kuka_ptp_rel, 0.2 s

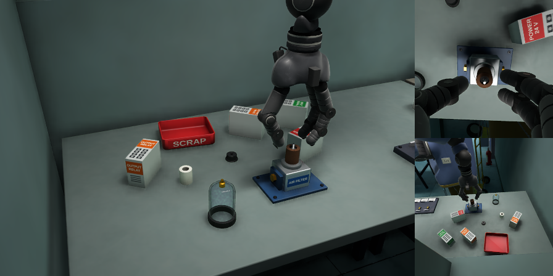R joints 125 16 -106 130 -64 22 -48, 504 46 122, 0 0 -100, -30 -95 0, 43, tips 0 -33 176, 15 32 178, -15 32 178. Torso joints 575. Camera 85 581 482, 70 -53 -48, -61 -79 -1

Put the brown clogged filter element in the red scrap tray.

PTP_REL {A1 -1.40, A2 -0.77, A3 -0.68, A4 0.13, A5 -0.05, A6 -1.57, A7 1.69}
GRIP(43.6)
